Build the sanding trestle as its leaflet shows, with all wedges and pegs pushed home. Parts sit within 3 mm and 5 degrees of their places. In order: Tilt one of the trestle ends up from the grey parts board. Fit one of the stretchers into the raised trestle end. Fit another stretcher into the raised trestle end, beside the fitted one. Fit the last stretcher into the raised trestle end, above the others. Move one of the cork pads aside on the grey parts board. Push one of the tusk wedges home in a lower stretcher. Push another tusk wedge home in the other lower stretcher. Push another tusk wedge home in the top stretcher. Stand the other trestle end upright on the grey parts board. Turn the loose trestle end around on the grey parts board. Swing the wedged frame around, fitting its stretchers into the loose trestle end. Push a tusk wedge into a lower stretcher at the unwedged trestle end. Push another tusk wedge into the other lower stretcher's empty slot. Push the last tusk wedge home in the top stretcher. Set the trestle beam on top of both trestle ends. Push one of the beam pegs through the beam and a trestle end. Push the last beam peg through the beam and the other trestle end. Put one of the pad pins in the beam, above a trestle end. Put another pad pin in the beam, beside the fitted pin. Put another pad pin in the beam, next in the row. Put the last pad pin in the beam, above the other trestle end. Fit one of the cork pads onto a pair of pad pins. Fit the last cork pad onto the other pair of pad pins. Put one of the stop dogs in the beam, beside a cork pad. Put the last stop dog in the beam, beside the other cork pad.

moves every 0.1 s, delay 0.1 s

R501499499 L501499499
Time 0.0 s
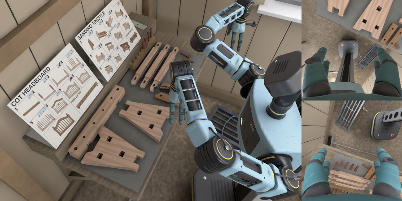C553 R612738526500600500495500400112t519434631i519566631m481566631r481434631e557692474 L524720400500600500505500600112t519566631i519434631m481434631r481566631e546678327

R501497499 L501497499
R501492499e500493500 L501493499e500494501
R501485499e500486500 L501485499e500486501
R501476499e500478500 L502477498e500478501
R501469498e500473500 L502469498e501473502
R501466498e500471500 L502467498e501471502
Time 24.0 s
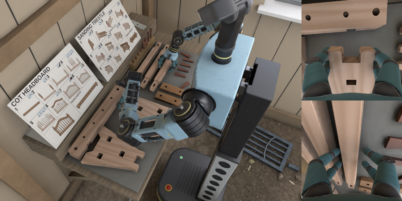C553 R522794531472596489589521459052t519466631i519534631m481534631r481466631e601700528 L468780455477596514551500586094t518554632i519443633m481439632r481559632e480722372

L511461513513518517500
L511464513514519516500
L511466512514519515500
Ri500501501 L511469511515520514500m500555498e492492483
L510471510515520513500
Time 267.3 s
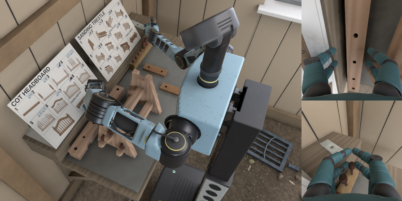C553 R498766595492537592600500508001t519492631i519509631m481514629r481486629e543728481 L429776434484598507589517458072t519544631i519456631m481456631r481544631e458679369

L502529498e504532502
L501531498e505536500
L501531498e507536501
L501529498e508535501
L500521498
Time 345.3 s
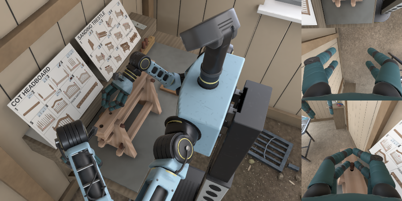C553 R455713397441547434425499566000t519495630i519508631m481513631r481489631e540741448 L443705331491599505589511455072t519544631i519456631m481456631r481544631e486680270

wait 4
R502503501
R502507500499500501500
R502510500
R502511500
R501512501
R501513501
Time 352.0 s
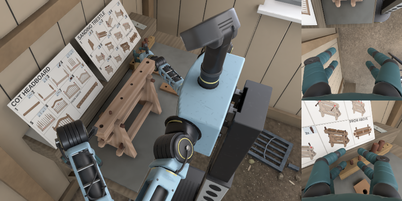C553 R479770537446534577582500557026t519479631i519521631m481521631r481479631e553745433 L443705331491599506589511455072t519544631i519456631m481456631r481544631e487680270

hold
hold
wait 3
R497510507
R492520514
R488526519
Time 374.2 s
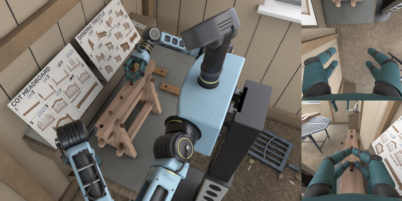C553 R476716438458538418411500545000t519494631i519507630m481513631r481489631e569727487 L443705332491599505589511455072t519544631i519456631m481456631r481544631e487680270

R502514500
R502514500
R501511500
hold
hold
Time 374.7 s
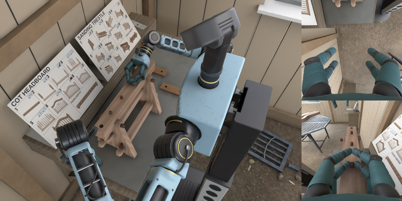C553 R476721438458538418411500545000t519494631i519507630m481513631r481489631e570728486 L443705332491599505589511455072t519544631i519456631m481456631r481544631e487680270

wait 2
Rt500500499i500499499m500495498r500505498
Rt500494500i500505500m500500499r500499499
Rt500488501i500511501m500506500r500493500
Rt500487501i500513501m500508500r500491500
Rm500507500r500492500
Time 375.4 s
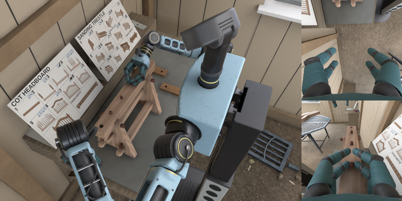C553 R476721438458538418411500545012t519486631i519514631m481516631r481485631e570728486 L443705332491599505589511455072t519544631i519456631m481456631r481544631e487680270

hold
hold
Rt500499500
R505491508
R512476522499501501500
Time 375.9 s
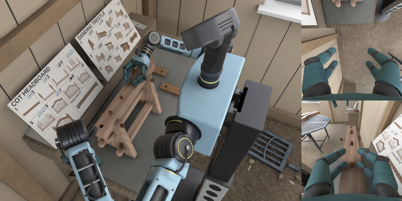C553 R476721438458538418411500545026t519479631i519521631m481521631r481479631e571728486 L443705332491599505589511455072t519544631i519456631m481456631r481544631e487680270

R518467539497504503500
R520470552493509505500
R520478560489513508500
R519486564486516510500
R518491565484517511500
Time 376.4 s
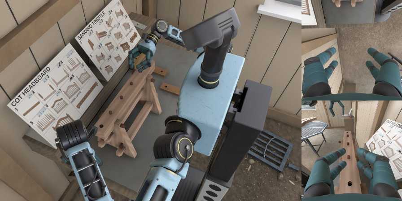C553 R482711455448530420416499554026t519479631i519521631m481521631r481479631e578725487 L443705332491599506589511455072t519544631i519456631m481456631r481544631e487680270

R517493566484518511500
R516495566484519511500
R516495566484519511500
R517495566484519511500
R517495565484519511500
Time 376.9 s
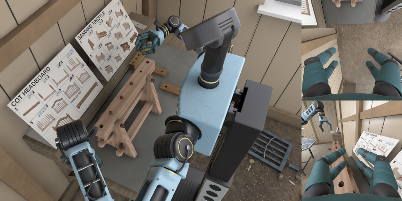C553 R488707483426502433433502574026t519479631i519521631m481521631r481479631e586731477 L443705332491599505589511455072t519544631i519456631m481456631r481544631e487680270

R517494565484519511500
R516494565484519511500
R516494565484519511500
R516494565484520511500
R516495565484520511500
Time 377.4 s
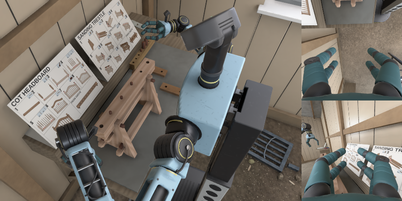C553 R493705509413479455452510587026t519479631i519521631m481521631r481479631e584735473 L443705332491599505589511455072t519544631i519456631m481456631r481544631e487680270

R516494565484520512500
R515494565484519512500
R515494564484519512500
R515494564483520511500e485500505
R515494564483520511500e485499507
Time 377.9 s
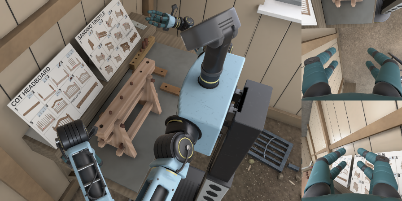C553 R499702534411459483472524593026t519479631i519521631m481521631r481479631e577736474 L443705332491599505589511455072t519544631i519456631m481456631r481544631e487680270

R515494564483520511500
R514494564484520511500
R513497560484521509500
R510503555485522506500
R506511544486523502500
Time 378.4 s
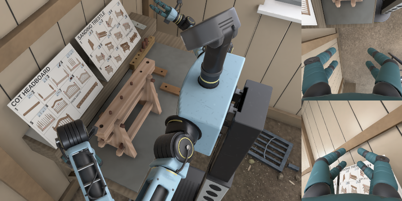C553 R504700559417447516492541591026t519479631i519521631m481521631r481479631e571735477 L443705332491599505589511455072t519544631i519456631m481456631r481544631e487680270

R502519531488524498500
R497526516491524493500
R493533502493524488500
R490537493494522485500
R488539487495521484500e510515466
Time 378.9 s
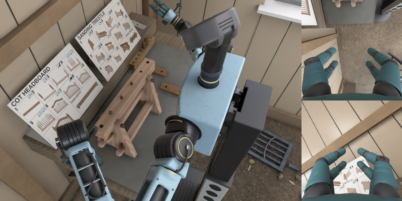C553 R502710567422459547523550583026t519479631i519521631m481521631r481479631e569740468 L443705332491599505589511455072t519544631i519456631m481456631r481544631e487680270

R488539485496521483500
R487540484496520483500
R487540484496520482500
R487540484496520483500
R487539484496520483500
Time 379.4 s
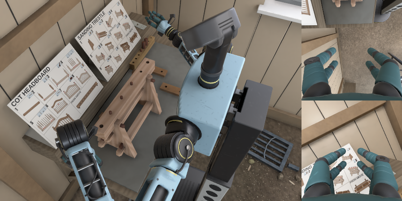C553 R497726561431479569556545570026t519479631i519521631m481521631r481479631e574743458 L443705332491599505589511455072t519544631i519456631m481456631r481544631e486680270

R487539484496519483500
R487540484496519483500e524491516
R488542484496519483500e509495512
R488543485495520482500e490501503
R487543485495520482500
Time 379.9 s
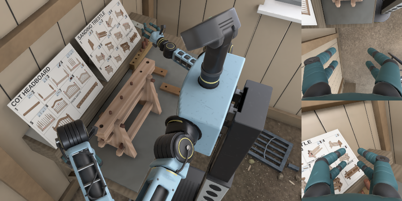C553 R493741557446495584578535552026t519479631i519521631m481521631r481478631e580742460 L443705332491599505589511455072t519544631i519456631m481456631r481544631e486680270

R486542485495520482500
R486541485495520482500
R486541484495520482500
R486541484495519482500
R486541489496518483500
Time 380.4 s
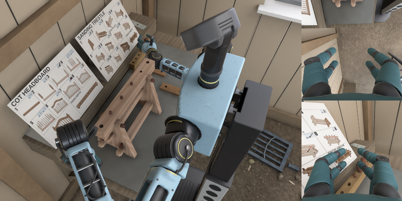C553 R487759551474512596596514524026t519479631i519521631m481521631r481478631e565744456 L443705332491599505589511455072t519544631i519456631m481456631r481544631e486680270

R486542498496516486500
R489535504497512490500
R494523505498507494500
R498511503
R501504501
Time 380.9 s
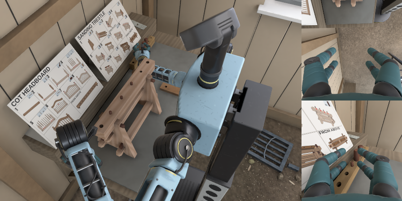C553 R484771551491517598600501509026t519479631i519521631m481521631r481478631e552743457 L443705332491599505589511455072t519544631i519456631m481456631r481544631e487680270

hold
hold
hold
hold
hold
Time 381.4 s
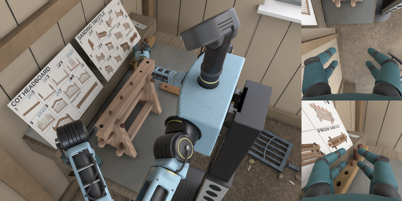C553 R484772551492517598600500508026t519479631i519521631m481521631r481478631e551742457 L443705332491599505589511455072t519544631i519456631m481456631r481544631e487680270

hold
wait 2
Re504498509
Re510496520
R501499500e514492531
Re515488538
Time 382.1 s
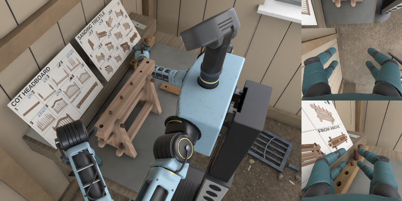C553 R483772551492517598600501508026t519479631i519521631m481521631r481478631e552742459 L443705332491599506589511455072t519544631i519456631m481456631r481544631e487680270

Re513484540
R502501501e510481541
Re506479539
Re503476538
Re500478531
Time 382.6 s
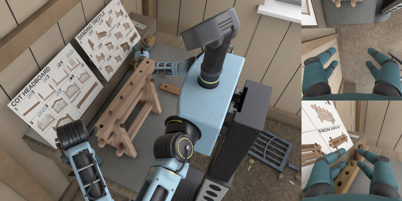C553 R483772551491517598600501509026t519479631i519521631m481521631r481478631e557735477 L443705332491599505589511455072t519544631i519456631m481456631r481544631e487680270

hold
hold
R502500500
hold
hold
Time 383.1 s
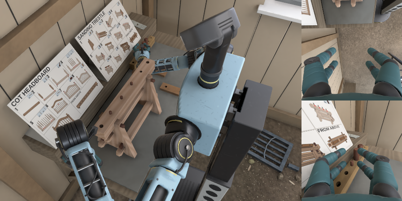C553 R484772551492517598600500508026t519479631i519521631m481521631r481478631e557731481 L443705332491599505589511455072t519544631i519456631m481456631r481544631e487680270

R500508508499500500500
R499517517
R499523523
R499523524
R500517518
R500510511
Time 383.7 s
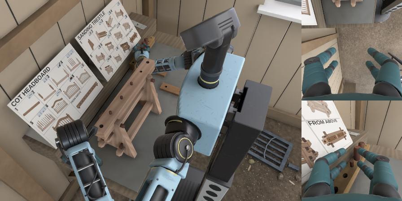C553 R483778557492517598600500508026t519479631i519521631m481521631r481478631e551731480 L443705332491599505589511455072t519544631i519456631m481456631r481544631e487680270

hold
hold
hold
R501500500
hold
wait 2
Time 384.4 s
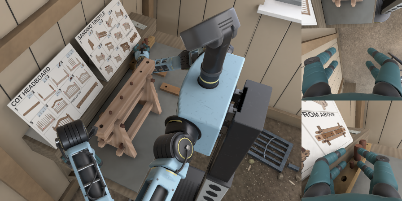C553 R483780560492518598600500508026t519479631i519521631m481521631r481478631e547730479 L443705332491599505589511455072t519544631i519456631m481456631r481544631e487680270

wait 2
R501499501t500505500i500495500m500495500r500505500
hold
R501498501t500505500i500495500r500505500
Rt500505500i500495500m500495500r500505500
Rt500505500i500495500m500495500r500505500
Rt500505500i500495500m500495500r500505500
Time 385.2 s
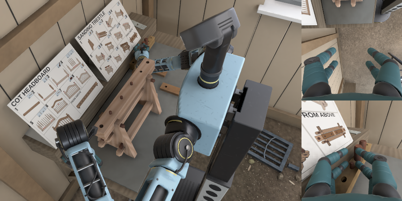C553 R483780560492518598600500508013t519486631i519515631m481515631r481485631e547730479 L443705332491599505589511455072t519544631i519456631m481456631r481544631e487680270

Rt500505500i500495500m500495500r500505500
R501500500t500505500i500495500m500500501r500501500
Rt500506500i500495500m500501500
Ri500495500m500500499r500500499
Rt500502499i500496498m500493498r500507498
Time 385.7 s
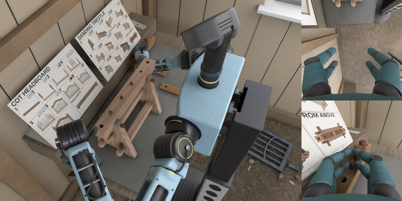C553 R483780560492518598600500508000t519494631i519508631m481514632r481487632e547730479 L443705332491599505589511455072t519544631i519456631m481456631r481544631e487680270

Rt500503498i500494497m500490497r500509497
Rt500502498i500496497m500493498r500507498
Ri500497498
hold
hold
R501485500
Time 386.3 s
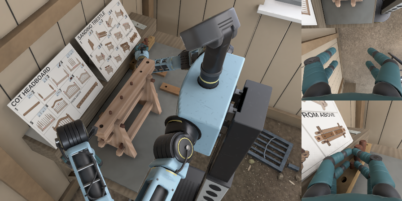C553 R483780560492518598600500508000t519494630i519507630m481512631r481488631e547730479 L443705332491599505589511455072t519544631i519456631m481456631r481544631e487680270

R501471499
R500458497500497500500e530493518
R498451494500493501500e536490521
R495449489500486502500e543485524
R492448484500481503500e546481524
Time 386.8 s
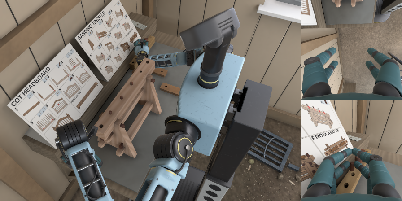C553 R482766559486519597599501514000t519494630i519507630m481512631r481488631e558728486 L443705332491599505589511455072t519544631i519456631m481456631r481544631e487680270

R490448480500477504500
R489449477500475505500
R488450476500474505500
R488450476500473505500
R488450477500473505500
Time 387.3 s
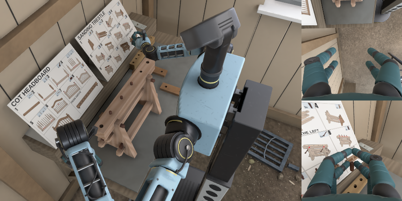C553 R477747550455518588589507544000t519494630i519507630m481512631r481488631e575717494 L443705332491599505589511455072t519544631i519456631m481456631r481544631e487680270

R488451476500473505500
R490454475500473504500
R492457472501473504500
R495462470501473503500
R498467466501473502500
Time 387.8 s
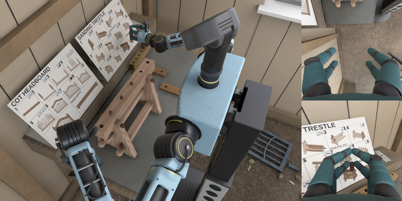C553 R472729540427514567568511572000t519494630i519507630m481512631r481488631e586699501 L443705332491599505589511455072t519544631i519456631m481456631r481544631e486680270

R501474462501473501500
R504479459501473500500
R507484456501473500500e501432503
R509488455502473499500e499439499
R511490455502473499500
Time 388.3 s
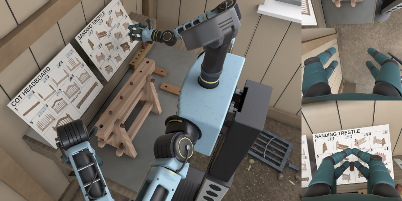C553 R473721526410512541542510590000t519494630i519507630m481512631r481488631e589678504 L443705332491599505589511455072t519544631i519456631m481456631r481544631e486680270

R512491455502473498500
R512490455502473498500
R512490455502473499500
R512491455502473499500
R511491454502473499500
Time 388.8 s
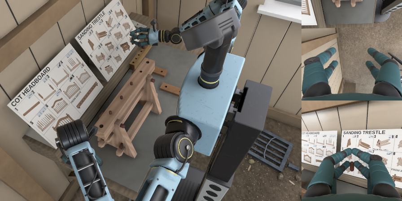C553 R476717508401512508509507599000t519494630i519507630m481512631r481488631e589661501 L443705332491599505589511455072t519544631i519456631m481456631r481544631e486680270

R511490454503473499500e492474494
R511491454503473499500
R511490454502473499500
R511490454502473498500
R511490454502473498500
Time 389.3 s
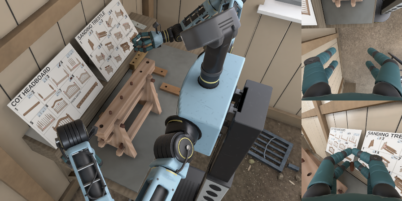C553 R480714489404514474475504597000t519494630i519507630m481512631r481488631e587652499 L443705332491599505589511455072t519544631i519456631m481456631r481544631e486680270

R510490454503473499500
R510490454503472499500
R510490454502472499500
R510490454502472499500e477484496
R510492456502474499500
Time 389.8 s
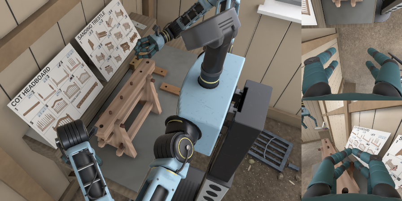C553 R484709469421517440440501580000t519494630i519507630m481512631r481488631e579644497 L443705332491599505589511455072t519544631i519456631m481456631r481544631e486680270

R508502465502479499500
R506512476501486500500
R504515488501492500500
R503511495
hold
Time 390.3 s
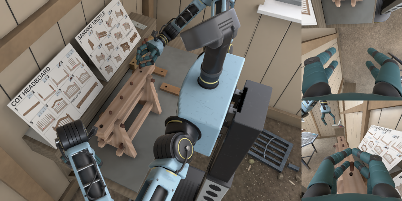C553 R487712459434518427426501567000t519494630i519507630m481512631r481488631e574644498 L443705332491599505589511455072t519544631i519456631m481456631r481544631e486680270

R502502499500499500500
hold
hold
hold
hold
hold
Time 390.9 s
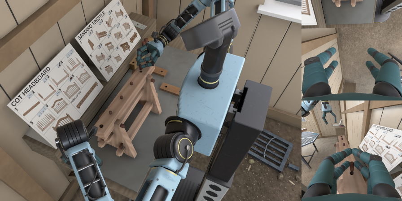C553 R487713459435518426425501566000t519494630i519507630m481512631r481488631e573645499 L443705332491599505589511455072t519544631i519456631m481456631r481544631e486680270

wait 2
R501503499501500499500
R501506499502500499500
R502509499502500499500
R502510500
R502512500
R501513500
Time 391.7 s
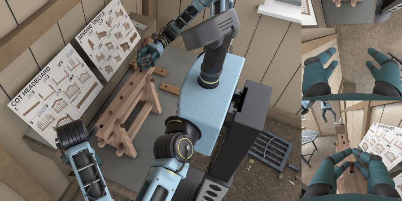C553 R487715459435520427425500566000t519494630i519507630m481512631r481488631e572646499 L443705332491599505589511455072t519544631i519456631m481456631r481544631e486680270

R501514500
R501513500
R501509500
R501505499
hold
